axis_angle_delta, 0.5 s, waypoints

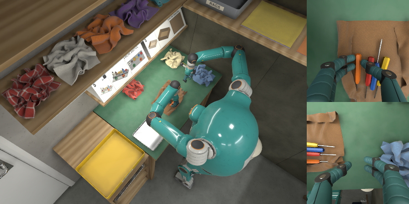R 402 -324 87, 0 0 -100, 0 -100 0, 29, tips 0 -24 145, 12 23 147, -12 22 147. L 387 -104 24, 0 0 -100, 100 -9 0, 11, tips 0 15 145, 12 -14 146, -12 -14 146. Base. Camera 11 637 1422, 30 -41 -86, -79 -61 1

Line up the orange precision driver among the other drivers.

right position: 0.0 0.0 0.0; thumb: 0.0 0.1 0.0; index: 0.0 0.0 0.0; middle: 0.0 -0.1 0.0
left position: 0.0 0.0 -0.2; gripper: 1.7; thumb: 0.0 0.3 0.0; index: 0.0 -0.2 0.0; middle: 0.0 -0.3 0.0
base: 0.0 0.0 0.0
